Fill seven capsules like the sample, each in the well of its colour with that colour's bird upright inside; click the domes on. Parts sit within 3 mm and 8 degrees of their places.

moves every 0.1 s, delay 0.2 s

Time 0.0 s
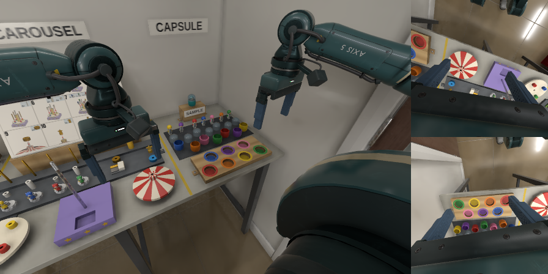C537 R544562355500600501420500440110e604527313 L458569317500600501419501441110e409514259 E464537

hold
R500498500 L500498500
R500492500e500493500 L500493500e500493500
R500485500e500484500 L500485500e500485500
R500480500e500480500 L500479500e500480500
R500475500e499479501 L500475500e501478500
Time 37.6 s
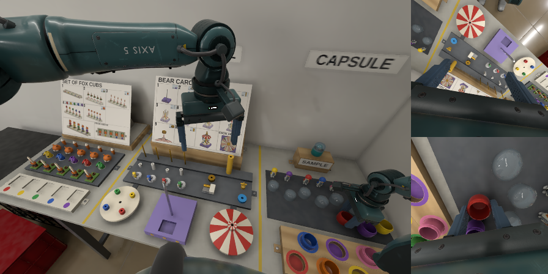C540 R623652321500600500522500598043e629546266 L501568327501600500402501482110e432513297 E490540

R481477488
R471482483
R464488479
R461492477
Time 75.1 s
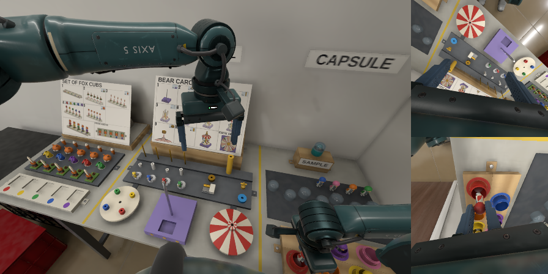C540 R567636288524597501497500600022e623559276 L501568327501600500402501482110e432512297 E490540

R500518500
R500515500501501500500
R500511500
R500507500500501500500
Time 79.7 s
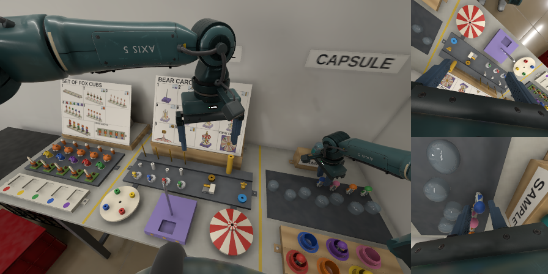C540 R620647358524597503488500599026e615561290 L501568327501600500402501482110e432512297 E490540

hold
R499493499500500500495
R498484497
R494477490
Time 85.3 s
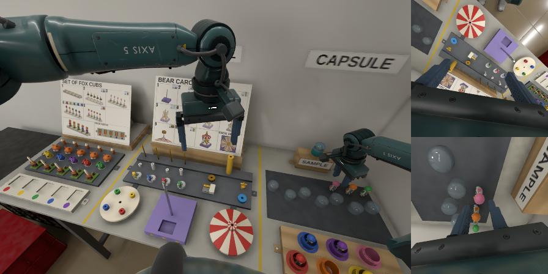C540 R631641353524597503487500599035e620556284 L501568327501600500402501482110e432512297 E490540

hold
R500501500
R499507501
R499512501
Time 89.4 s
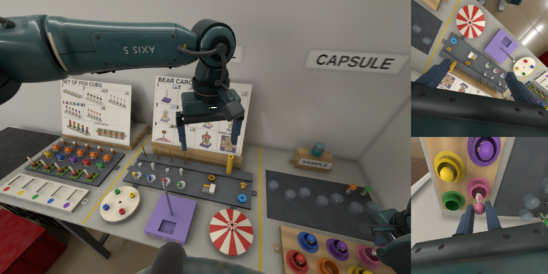C540 R622636292524597503487500599022e631526246 L501568327501600500402501482110e432512297 E490540

R500517500500499500500
R500517500500498500500
R500514500
R500510500
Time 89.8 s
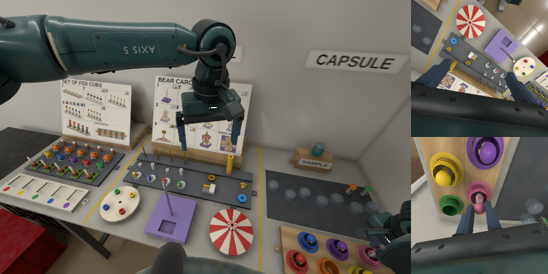C540 R622643292523597503485500599022e632530250 L501568327501600500402501482110e432512297 E490540

R499507500
R500503500500499499513
hold
R500500500
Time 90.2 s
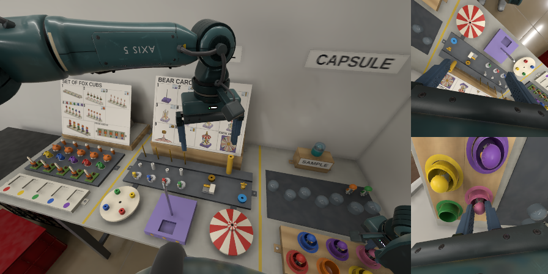C540 R622646292524597504484500599022e632532252 L501568327501600500402501482110e432512297 E490540

hold
hold
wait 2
R500491501
R501482503
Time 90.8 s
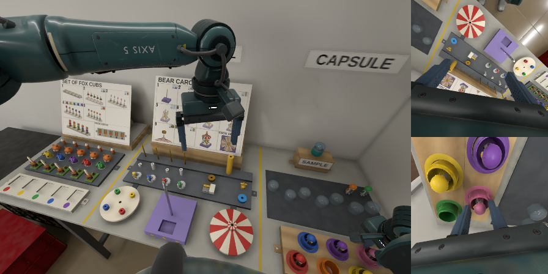C540 R622646292524597503484501599035e632532252 L501568327501600500402501482110e432512297 E490540

R505479512500501501500
R510480523500502501500
R515486535500502500500
R518494543500503500500
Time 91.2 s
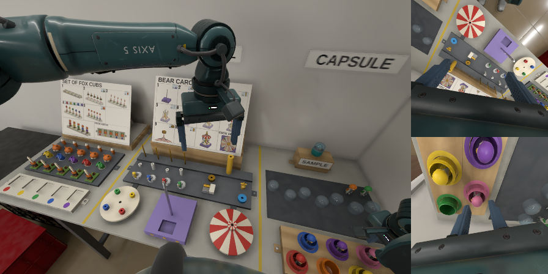C540 R624639296524597503485500599035e632529249 L501568327501600500402501482110e432512297 E490540

R519498547500503500500
R518500547500503500500
R518502546500503500500
R519503546500503500500
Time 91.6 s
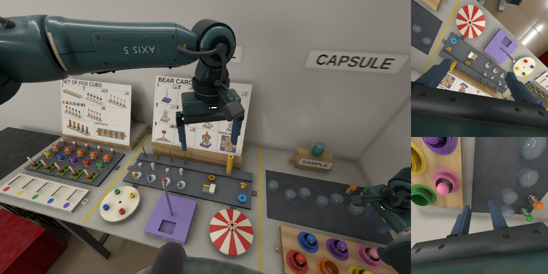C540 R632636315524597502489500599035e631537258 L501568327501600500402501483110e432512297 E490540

R519503547501503500500
R518504546501503500500
R516504540500502500500
R513505531500502500500
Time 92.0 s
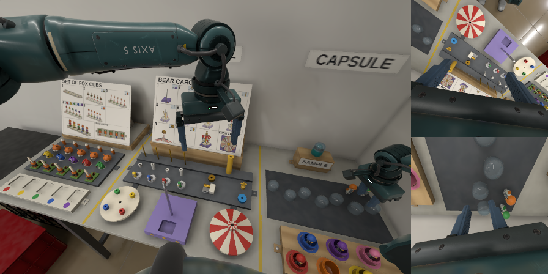C540 R640637336524597502494500600035e627549272 L501568327501600500402501483110e432512297 E490540

R510506522e488510522
R506507513501501499500
R503504506
R501502501
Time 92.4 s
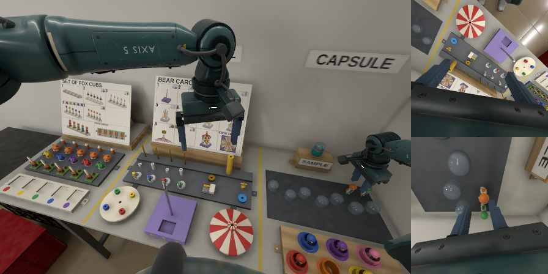C540 R645639349523597500496500600035e622554282 L501568327501600500402501482110e432512297 E490540

hold
hold
R500506500
R500511500
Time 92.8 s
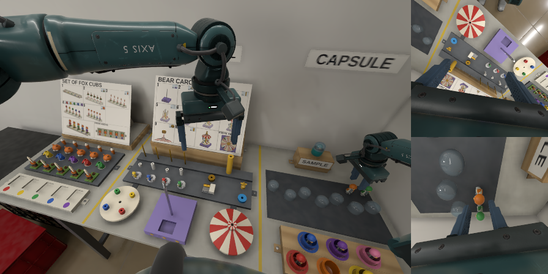C540 R646640350524597501497500600035e621555282 L501568327501600500402501482110e432512297 E490540

R499513501
R500511500
R500508500
R500505500500500500483
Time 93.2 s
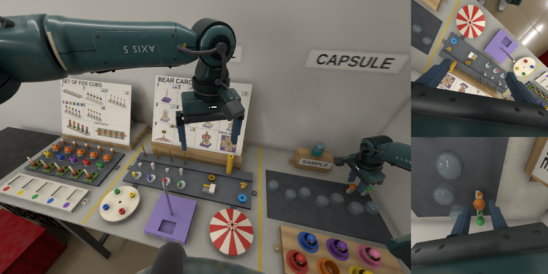C540 R645645350524597501497500600035e620557284 L501568327501600500402501482110e432512297 E490540

R500503500
hold
hold
hold
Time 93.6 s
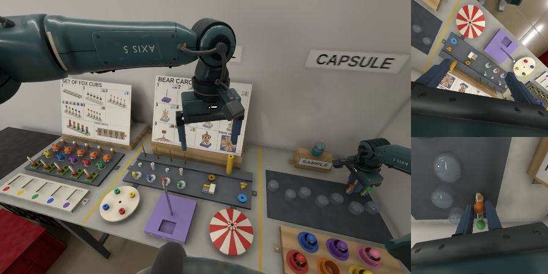C540 R645647350524597501497500600023e619558284 L501568327501600500402501482110e432512297 E490540

R500501500500500500494
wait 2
R499492499
R498484497
R492477490
R484476482
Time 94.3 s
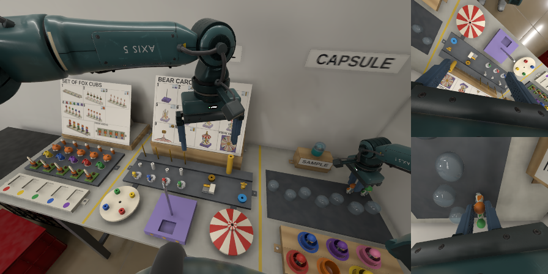C540 R645643349524597501497500600022e621556282 L501568327501600500402501482110e432512296 E490540

R477479474500499499500
R472484467
R469488464
R468491463
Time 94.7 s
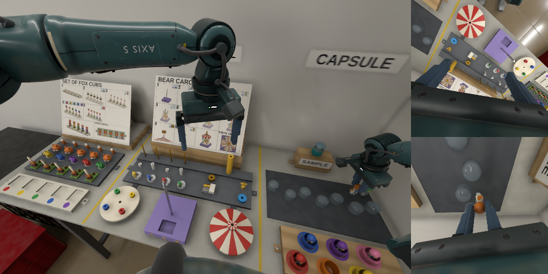C540 R635634338525597502496499600022e628547271 L501568327501600500402501482110e432512297 E490540

R468493463499499500500
R468493463
R467494462
R467494462
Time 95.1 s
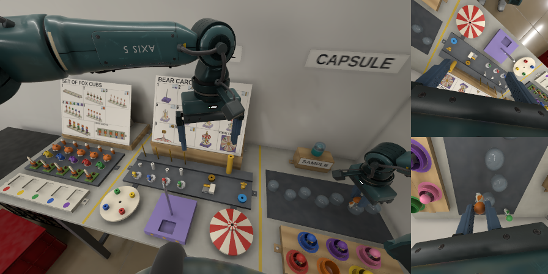C540 R621630322525597502495500600022e631539260 L501568327501600500402501482110e432512297 E490540

R468495464500499500500
R468496463
R469497464
R468498463
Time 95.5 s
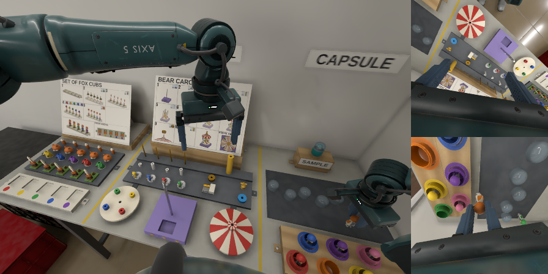C540 R606628305524597502494499600022e632534254 L501568327501600500402501482110e432512297 E490540

R468501463500499500500
R469505464
R475511473
R483517482
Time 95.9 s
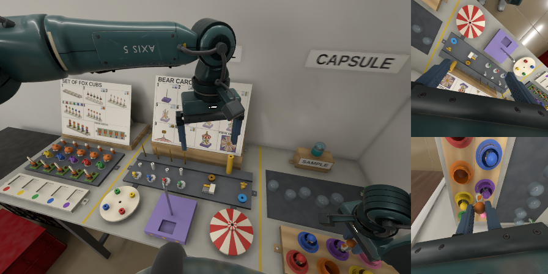C540 R592628288524597502493499600022e632533254 L501568327501600500402501483110e432512297 E490540

R491518490
R497515497
R499508500
R500502500
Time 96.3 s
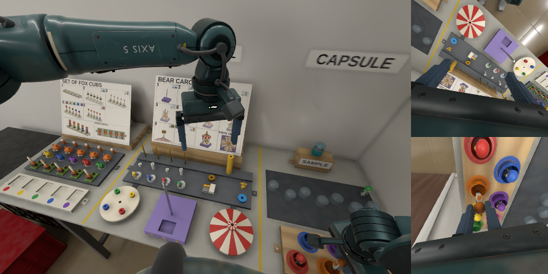C540 R587635283524597502493500600022e631539259 L501568327501600500402501483110e432512297 E490540

hold
hold
R500507500
R500513500
R500516500
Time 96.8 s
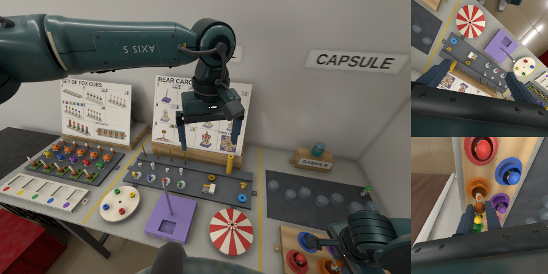C540 R588637283524597502493500600022e631540259 L501568327501600500402501482110e432512297 E490540

R500517501
R499515501
R500511500
R500507500
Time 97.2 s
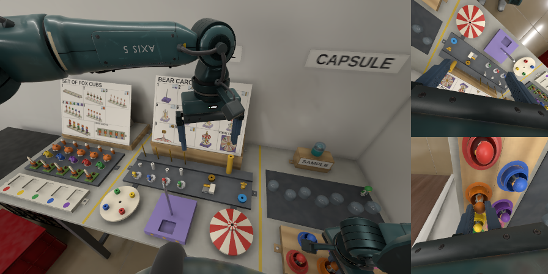C540 R587644283524597502493500600022e630545263 L501568327501600500402501482110e432512297 E490540

R500503500500501500512
hold
R500502500500500500500
hold
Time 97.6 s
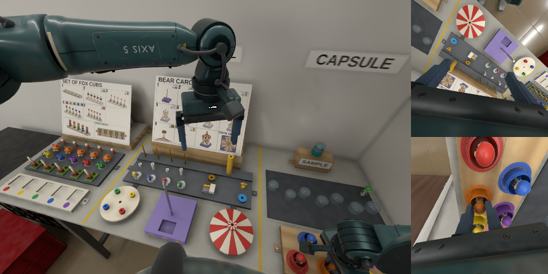C540 R588646283524597501494500600033e630546263 L501568327501600500402501482110e432512297 E490540

hold
hold
hold
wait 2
R500491500
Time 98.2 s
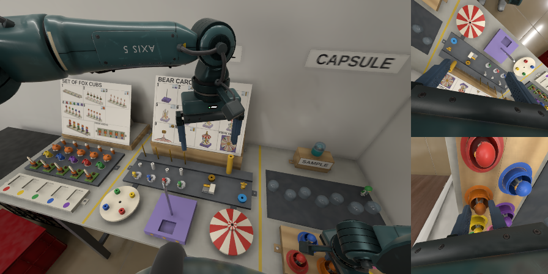C540 R587646283524597502494500600035e630546263 L501568327501600500402501482110e432512297 E490540

R503483502
R512480510500499500500
R521481519
R529487526499499500500
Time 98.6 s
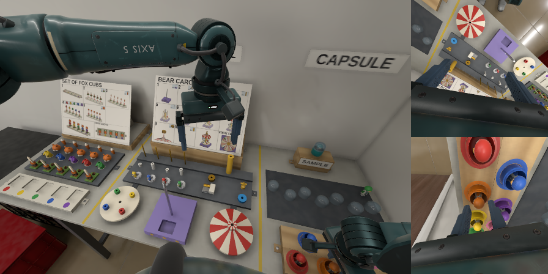C540 R590640285524597502493500600035e631541260 L501568327501600500402501482110e432512297 E490540

R535493531499498500500
R537496533500497501500
R537498533e501499495
R538499534500498500500
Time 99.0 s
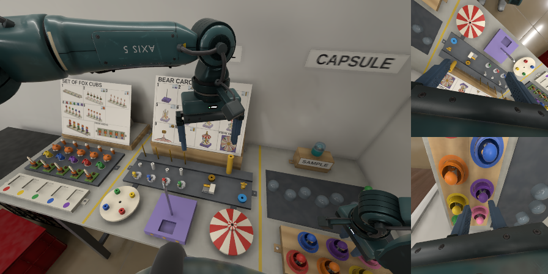C540 R604636298524597502490500599035e632535256 L501568327501600500402501483110e432512297 E490540

R538500534500498500500
R537501533500498500500
R537501533500497500500
R537501533
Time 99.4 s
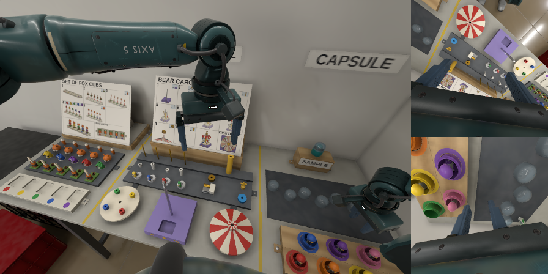C540 R621636314524597503487500599035e631537257 L501568327501600500402501482110e432512297 E490540

R537502533501498500500
R537502533501497500500
R536502532500497500500
R536502533500498500500
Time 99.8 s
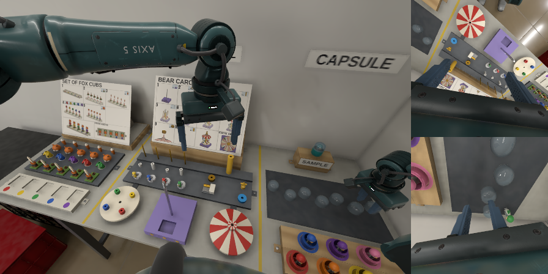C540 R638637329523597504483500599035e630542264 L501568327501600500402501482110e432512297 E490540

R536503533500498500500
R532504529
R526505523501498499500
R518505516
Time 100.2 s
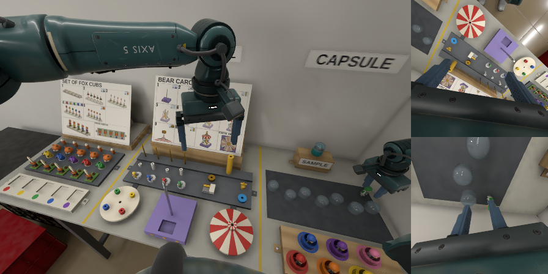C540 R653638343523597504481500598035e626551275 L501568327501600500402501482110e432512297 E490540

R510506509500499500500
R505504504
hold
hold
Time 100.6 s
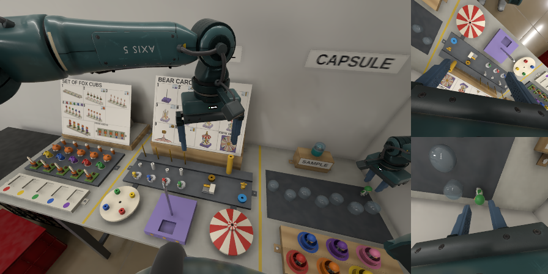C540 R659640348523597505479500598035e622556281 L501568327501600500402501482110e432512297 E490540

R500500500
R500501500
R500507500
R500512500
R500513500
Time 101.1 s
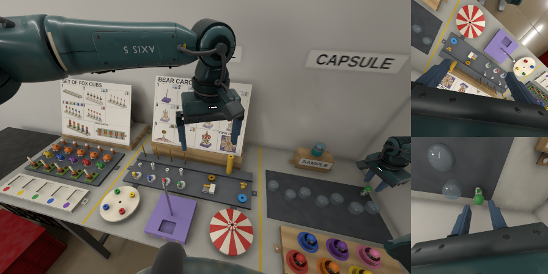C540 R659641348523597505479500598035e621556282 L501568327501600500402501482110e432512297 E490540

R500512499
R499509500
R500505500500500499484
R500502500
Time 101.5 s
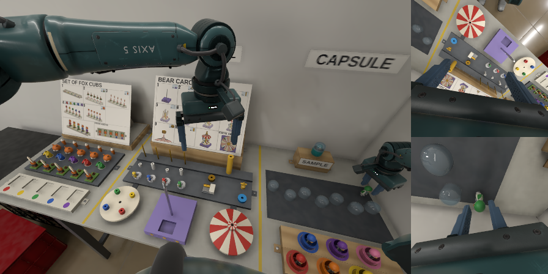C540 R659646348523597505479500598035e620559283 L501568327501600500402501483110e432512297 E490540

R500502500500500500500
R500501500
hold
hold
